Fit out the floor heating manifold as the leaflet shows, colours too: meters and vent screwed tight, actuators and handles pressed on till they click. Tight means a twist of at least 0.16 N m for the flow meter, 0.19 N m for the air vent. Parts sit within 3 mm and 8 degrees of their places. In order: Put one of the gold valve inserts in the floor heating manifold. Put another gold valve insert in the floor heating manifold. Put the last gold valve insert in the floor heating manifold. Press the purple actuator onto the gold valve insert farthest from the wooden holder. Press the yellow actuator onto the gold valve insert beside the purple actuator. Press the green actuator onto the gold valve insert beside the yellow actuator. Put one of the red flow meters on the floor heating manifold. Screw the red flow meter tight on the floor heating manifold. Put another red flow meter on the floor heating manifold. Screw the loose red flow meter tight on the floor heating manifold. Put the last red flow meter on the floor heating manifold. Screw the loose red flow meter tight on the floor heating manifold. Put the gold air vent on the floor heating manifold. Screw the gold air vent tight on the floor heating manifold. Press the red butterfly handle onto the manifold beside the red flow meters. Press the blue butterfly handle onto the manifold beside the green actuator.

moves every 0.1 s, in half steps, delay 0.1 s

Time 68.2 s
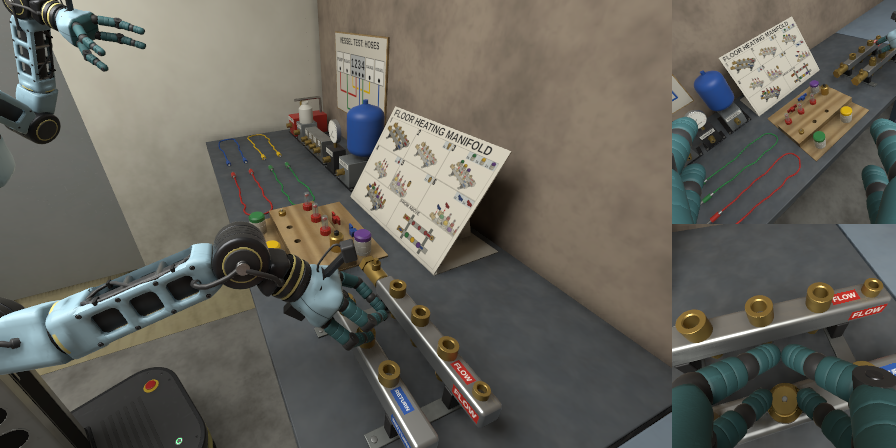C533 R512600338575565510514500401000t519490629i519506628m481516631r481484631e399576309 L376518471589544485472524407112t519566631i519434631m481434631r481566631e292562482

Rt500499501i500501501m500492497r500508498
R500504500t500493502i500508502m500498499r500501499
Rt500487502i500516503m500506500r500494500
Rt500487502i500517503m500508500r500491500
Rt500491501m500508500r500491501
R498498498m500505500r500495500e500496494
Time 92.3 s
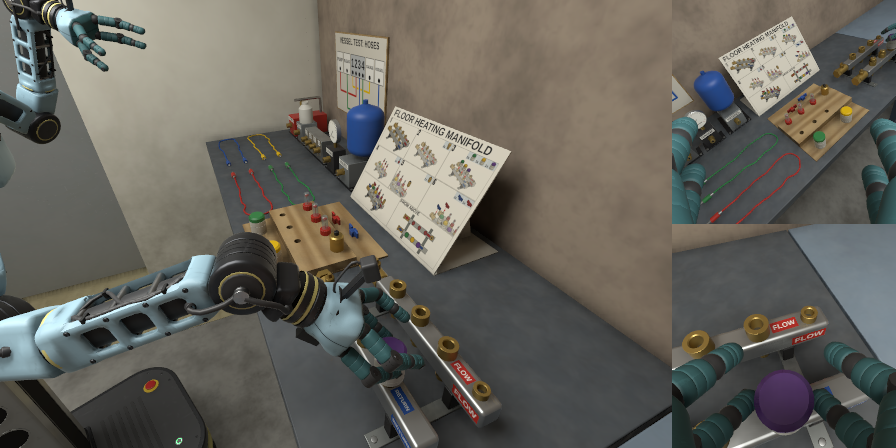C533 R519594322578562505507500400053t519465631i519535631m481526630r481473630e401575308 L376518471589544485472524407112t519566631i519434631m481434631r481566631e292562482

R481442523500496500500m500495499r500504499
R464456548500492502500m500504501r500495501
R450484575498486502500m500512502r500489502e476506499
R437510593498482504500m500512502r500489502e466510502
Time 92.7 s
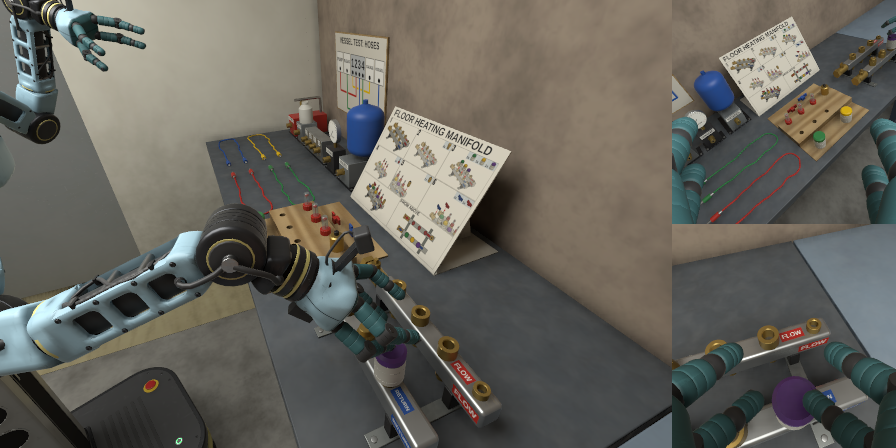C533 R516585325578562507509500400053t519465631i519535631m481522629r481477629e401574308 L376518471589544485472524407112t519566631i519434631m481434631r481566631e292562482

R430524606498478504500m500509501r500492501
R428530610500478504500m500505501
R428530612500476504500
R428532612500476504500e467514514
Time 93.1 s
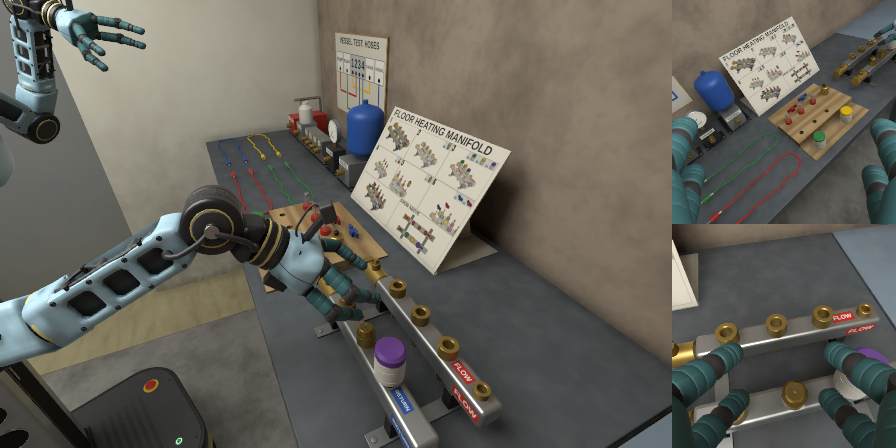C533 R505587343576563515520499402053t519465631i519535631m481534631r481466631e395577309 L376518471589544485472524407112t519566631i519434631m481434631r481566631e292562482

R426532612500476504500e471512514
R426532612500478504500e473512515
R426532612500478504500e477514519
R426530610500478504500e481514523
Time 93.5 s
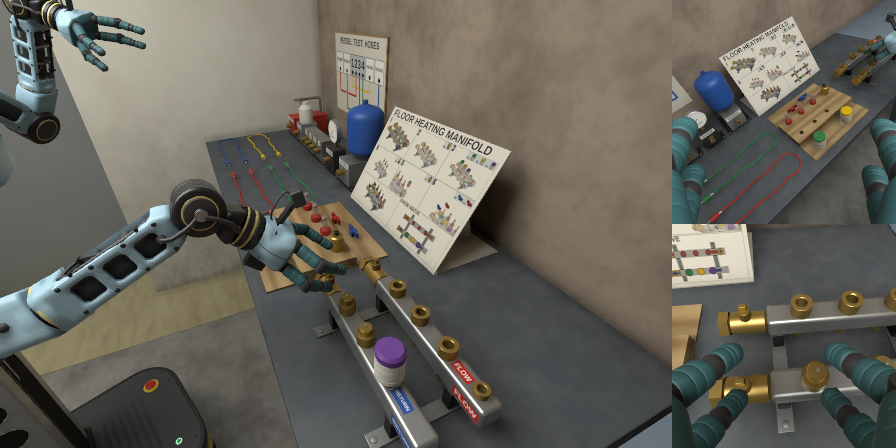C533 R493592362572565524533499405053t519465631i519535631m481535631r481466630e390579312 L376518471589544485472524407112t519566631i519434631m481434631r481566631e292562482

R428530610500476504500e483514525
R428530610500476504500e486512529
R428530612500476504500e490512533
R428528610500478504500e492514534
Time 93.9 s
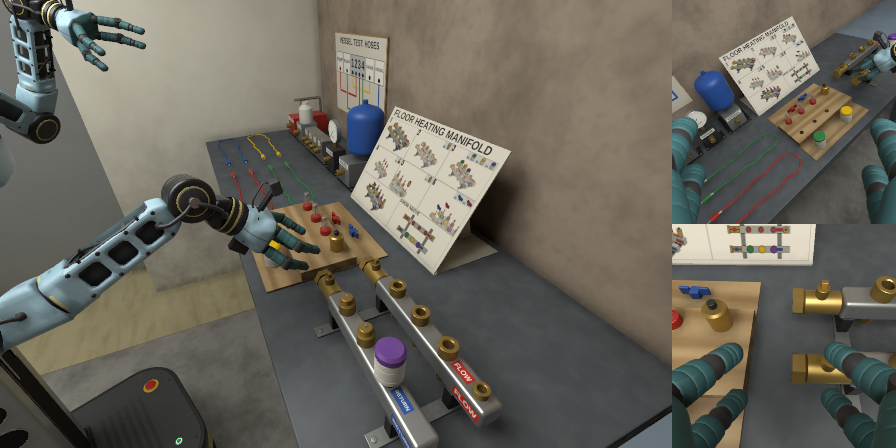C533 R480597382567566533545499411053t519465631i519535631m481535631r481465630e387582317 L376518471589544485472524407112t519566631i519434631m481434631r481566631e292562482

R428528608500478504500e494514538
R431526604500478502500e494514538
R443524587500482502500e496510534
R455518566500486502500
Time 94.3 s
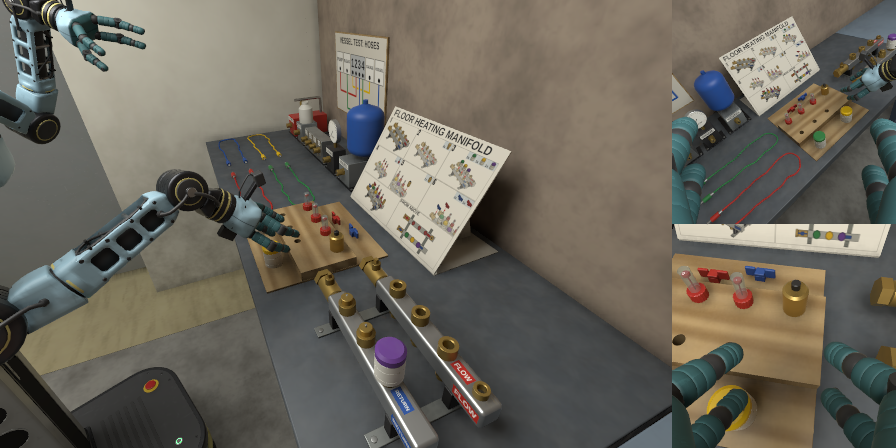C533 R468602401561568541556499417053t519465631i519535631m481535631r481465630e385584323 L376518471589544485473524407112t519566631i519434631m481434631r481566631e292562482

R474512539
R487506517
hold
hold
